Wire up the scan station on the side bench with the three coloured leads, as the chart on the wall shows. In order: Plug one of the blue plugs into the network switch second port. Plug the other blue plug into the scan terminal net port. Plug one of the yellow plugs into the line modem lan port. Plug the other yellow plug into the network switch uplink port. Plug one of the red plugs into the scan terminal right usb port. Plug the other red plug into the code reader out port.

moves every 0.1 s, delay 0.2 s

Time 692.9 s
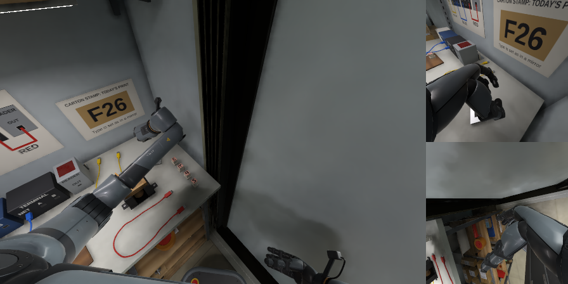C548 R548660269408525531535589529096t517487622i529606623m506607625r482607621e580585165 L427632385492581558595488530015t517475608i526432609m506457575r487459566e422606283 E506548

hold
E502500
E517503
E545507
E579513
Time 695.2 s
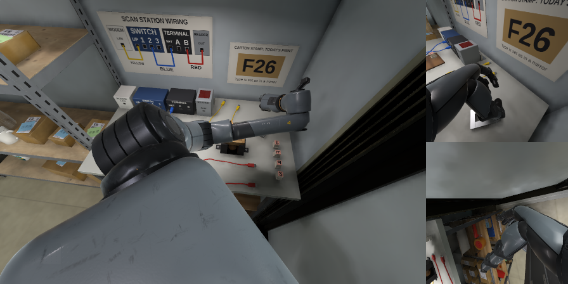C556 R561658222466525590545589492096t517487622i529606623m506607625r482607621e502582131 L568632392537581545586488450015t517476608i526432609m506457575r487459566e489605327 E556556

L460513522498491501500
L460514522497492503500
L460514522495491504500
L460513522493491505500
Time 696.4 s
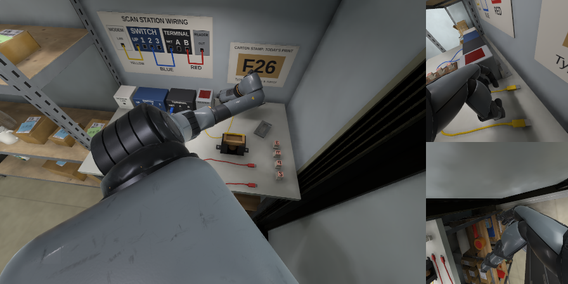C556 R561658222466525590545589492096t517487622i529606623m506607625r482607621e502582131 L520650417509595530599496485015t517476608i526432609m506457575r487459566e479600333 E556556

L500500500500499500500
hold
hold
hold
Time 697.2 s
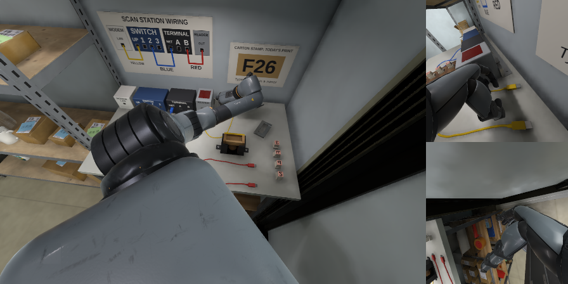C556 R561658222466525590545589492096t517487622i529606623m506607625r482607621e503582131 L520654418507595529599497486015t517476608i526432609m506457575r487459566e481600334 E556556

L497516514498498503500
L499511507
L499511502
L498513502
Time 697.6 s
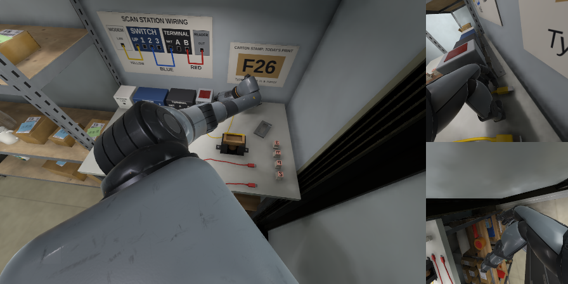C556 R561658222466525590545589492096t517487622i529606623m506607625r482607621e502582130 L517661425501597526599502490019t517478608i526429609m506456575r487459566e494594336 E556556

hold
Li500497502
L499511501498500499500i500496503
Li500496504
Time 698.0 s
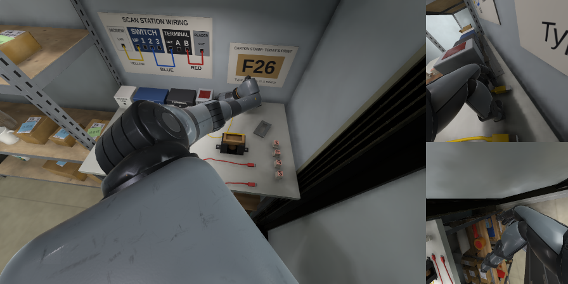C556 R561658222466525591545589492096t517487622i529606623m506607625r482607621e502582132 L518662427500596527599503490018t517478608i526431606m506456575r487459566e498593338 E556556

Li500495505
Li500494506
hold
Li500493506
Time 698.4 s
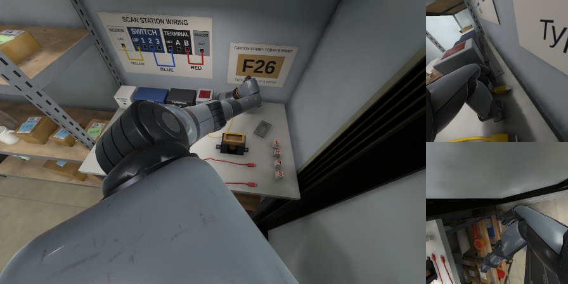C556 R561658222466525591545589492096t517487622i529606623m506607625r482607621e502582132 L518662427499596527599504490018t517478608i526431606m506456575r487459566e499592338 E556556

Li501492507
Li501491507
hold
Li501490506
L497511501i501490506
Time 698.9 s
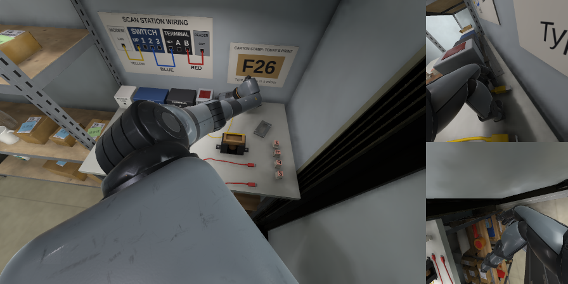C556 R561658222466525591545589492096t517487622i529606623m506607625r482607621e502582132 L518662427499596527599503490018t517478608i526431607m506456575r487459566e499592338 E556556

L496506501i501489506
L496501502i501489507
L496501502i501490505
Li500497501
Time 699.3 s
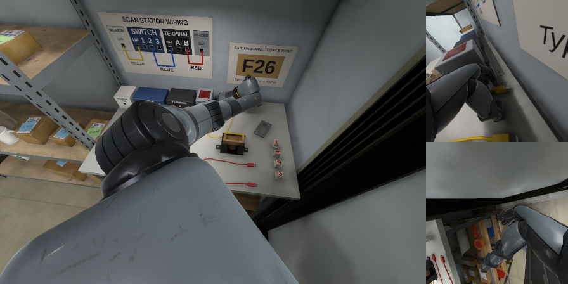C556 R561658222466525590545589492096t517487622i529606623m506607625r482607621e502582132 L518661426500596526599503489021t517478608i526426612m506456575r487459566e497593337 E556556

L496502501i500500499
L496505501i500502498
L496507501i500503497
L496509501i500503497
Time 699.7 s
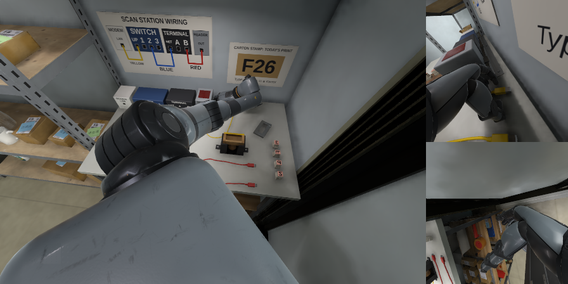C556 R561658222466525590545589492096t517487622i529606623m506607625r482607621e502582131 L518661426500597526599503489022t517479608i527423613m506456575r487459566e497593337 E556556

L496508501i500503497
hold
L496502500i500500498
Li500500499
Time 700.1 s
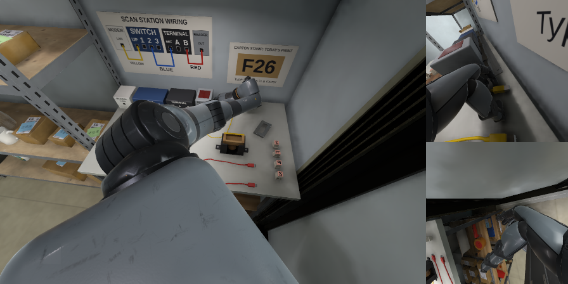C556 R561658222466525590544589492096t517487622i529606623m506607625r482607621e502582131 L518663426500597526599503489019t517478607i526429609m506456575r487459566e498593336 E556556

hold
L496503500499499496500
L496504501497499494500i500498500
L496504501497499495500
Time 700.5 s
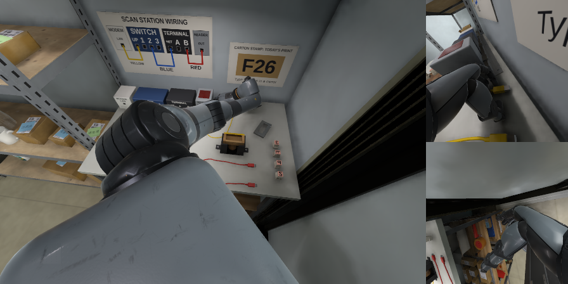C556 R561658222466525590544589492096t517487622i529606623m506607625r482607621e502582131 L518663426501597526599501489018t517478607i526430608m506456575r487459566e497593336 E556556

Lt500499500i500500501
Lt500496500i500504501
hold
Lt500496500i500505500
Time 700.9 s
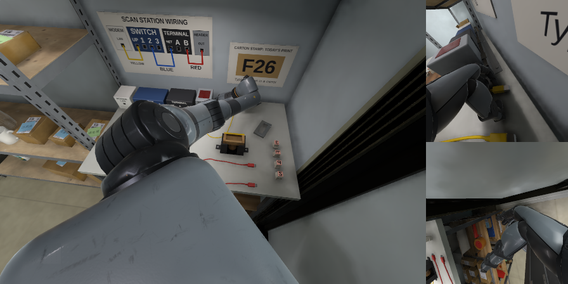C556 R561658222466525590544589492096t517487622i529606623m506607625r482607621e502582131 L518664426504597523599498490017t517478607i526431609m506456575r487459566e498592337 E556556

L497502500500500499500i500505500
Lt500497500i500505500
L499502500i500505500
Lt500497500i500505500
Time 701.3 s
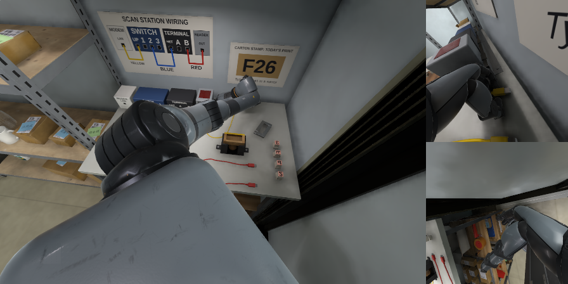C556 R561658222466525590545589492096t517487622i529606623m506607625r482607621e502582131 L517664426505597523599497490009t518473607i525439609m506456575r487459566e496593337 E556556

L501502500t500497500i500505500
R500500500 Lt500496501i500504501
Lt499500500i500501499
Lt500495498i499505496m500500498r500500498
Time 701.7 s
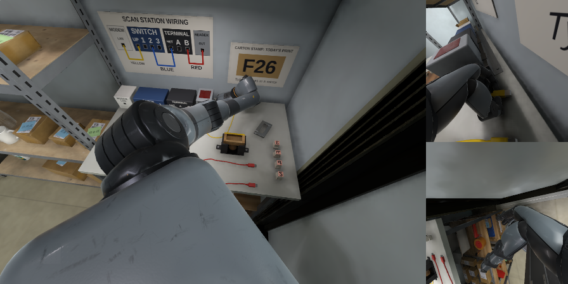C556 R561658222466525590545589492096t517487622i529606623m506607625r482607621e502582131 L518664426505597523599497490004t518470607i525443609m506456575r487459566e497593337 E556556

Lt501490495i499510493m500500497r500500497
Lt501488495i499511493m500500497
L499502500t502487495i499513493m500500497r500500497
Lm500500497r500500497
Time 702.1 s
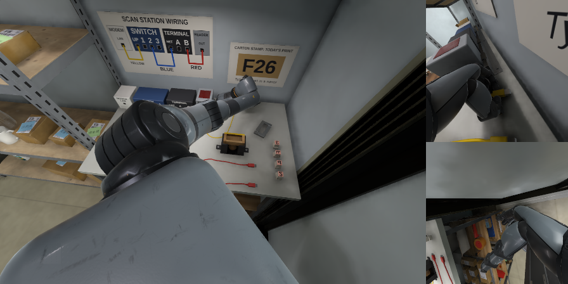C556 R561658222466525590545589492096t517487622i529606623m506607625r482607621e502582131 L518664426505597523599497490003t517469606i525443608m506456572r487459564e497593337 E556556

R500500501 Lm500500497
L499502500m500500497r500500497
hold
Lm500500497r500499497
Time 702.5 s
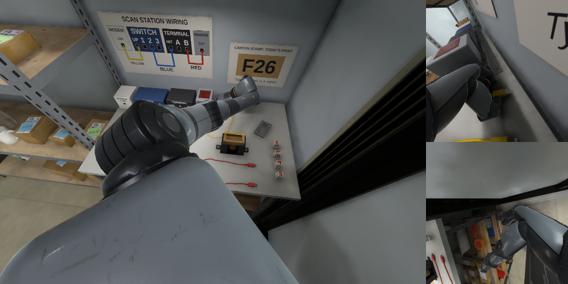C556 R561658222466525590545589492096t517487622i529606623m506607625r482607621e502582131 L517664426505597523599497490003t518469607i525444608m506456569r487459561e497593337 E556556

L500496498
L501487497m500500497r500499498
L502477495t501490496i499510494m500499498r500499499
L502470491501500499500t501493498i500507496m500499498r500499499
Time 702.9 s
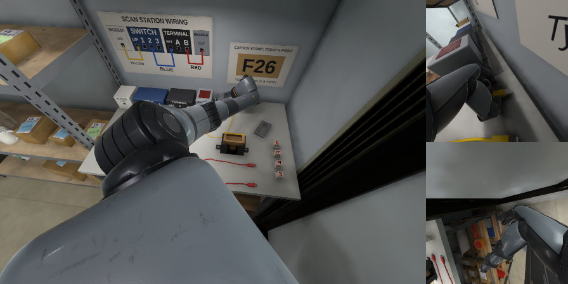C556 R561658222466525590545589492096t517487622i529606623m506607625r482607621e502582131 L517662425505597523599497490002t518469607i525444609m506456566r487458558e495594337 E556556

L501469483504499499500t501491497i499509495e469511497
L501472474507498498500t501490496i499510494
L499478463510498497500t502488495i499511493
L496481454513497495500t502487494i499513492
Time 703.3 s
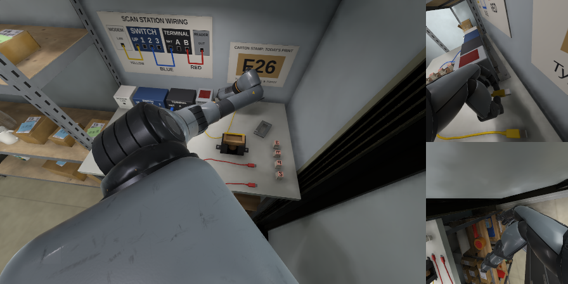C556 R561658222466525590545589492096t517487622i529606623m506607625r482607621e502582131 L519650420506596528599496490003t517469607i525444609m506455563r486457556e485597336 E556556

L493485450515496495500
L490488450516495495500t502485494i499514492e473527457
L483493455516495495500e480529447
L474497461516494496500e480525441
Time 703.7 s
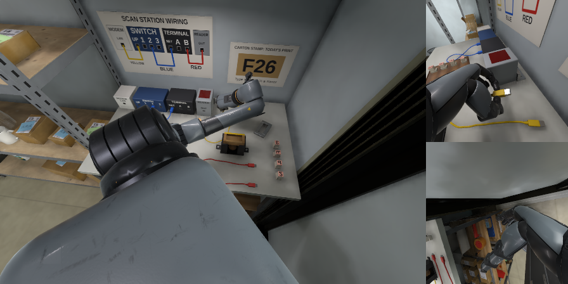C556 R561658222466525590545589492096t517487622i529606623m506607625r482607621e503582131 L517642401512587547599491493003t517469607i525444609m506455563r486457556e468607325 E556556

L463499474514494497500e480518443
L453501488511495498500e481511447
L448502498508496499500e486507452
L447503503506496499500e488503460
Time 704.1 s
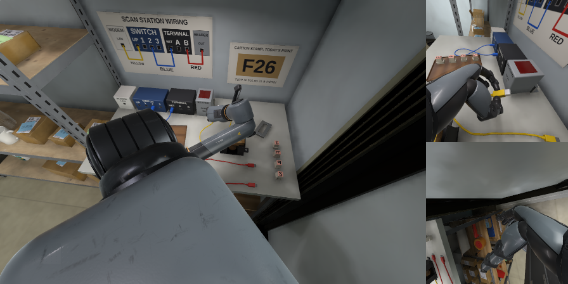C556 R561658222466525590545589492096t517487622i529606623m506607625r482607621e502582131 L501640387513573567599485498002t517469608i525444610m506455563r486457556e457618296 E556556

L448503505505496500500e482498472
L448502506505497500500e475493481
L448501506505497500500t503489495i499512492e473491484
L448501506504497500500t502493497i499508495e475490486
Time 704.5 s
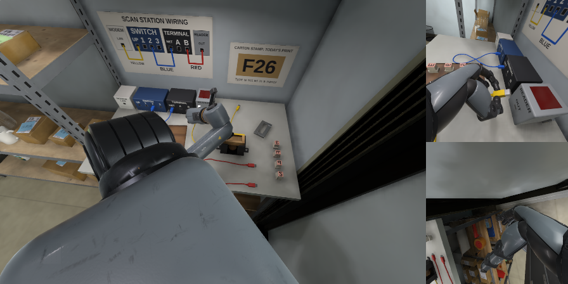C556 R561658222466525590545589492096t517487622i529606623m506607625r482607621e502582131 L481640389510568572599484502002t517469608i525444610m506455563r486457556e452619285 E556556

L448501505502497500500e477490488
L448501505500497500500e479489490
L448500505498498500500e480489492
L448499505497498501500e481488495
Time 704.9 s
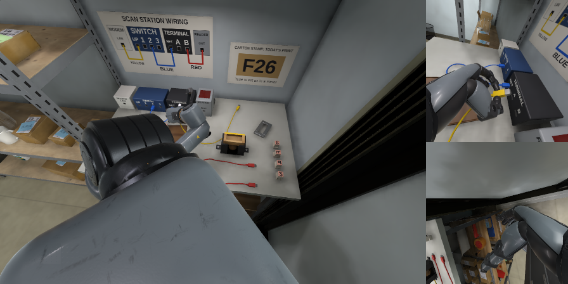C556 R561658222466525590545589492096t517487622i529606623m506607625r482607621e502582131 L458641391507565576598483505003t517469608i525444610m506455563r486457556e441614278 E556556

L449499504496498501500t502492497i499509495e482488497
L449500504495499501500t502493497i500508495e483488499
L449501504495499501500e484488501
L449502504494498501500t501492497i499509495e484488503
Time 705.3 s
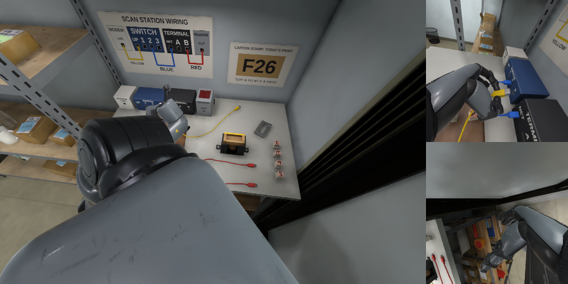C556 R561658222466525590545589492096t517487622i529606623m506607625r482607621e502582131 L435641393505569572598484508003t517469608i525444610m506455563r486457556e432609276 E556556

L450506504492498502500t501490496i499510494e485488508
L451512504489498502500t502489495i499511493
L457518504486499502500t502487495i499513492
L465523503485499502500t503486494i499514491
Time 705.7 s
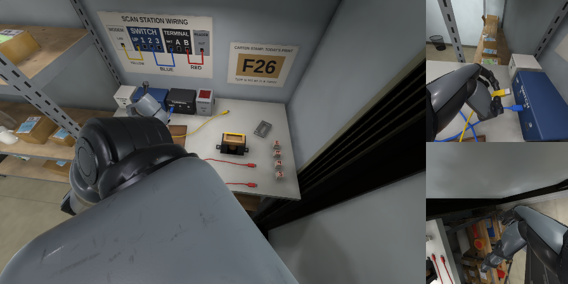C556 R561658222466525590545589492096t517487622i529606623m506607625r482607621e502582131 L413643395502576564598487512003t517469608i525444609m506455563r486457556e425604277 E556556

L477521504486499502500
L488515505489499502500
L496511505491499501500
L500508505493500501500t501488495i499512493
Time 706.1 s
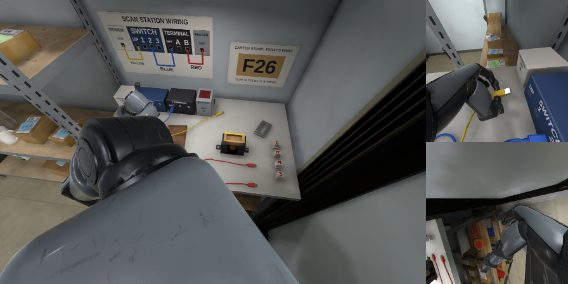C556 R561658222466525590545589492096t517487622i529606623m506607625r482607621e503582131 L399652396499588547598493516003t518469608i525444609m506455563r486457556e423601286 E556556

L501504504496500501500t501493497i500508495
hold
hold
hold
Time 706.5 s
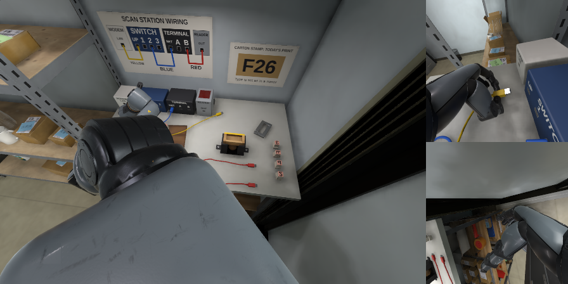C556 R561658222466525590545589492096t517487622i529606623m506607625r482607621e502582131 L398656398498592539598495517003t518469608i525444609m506455563r486457556e424601293 E556556

hold
hold
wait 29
L492500499499501500500e495495500
L483500499e492493500
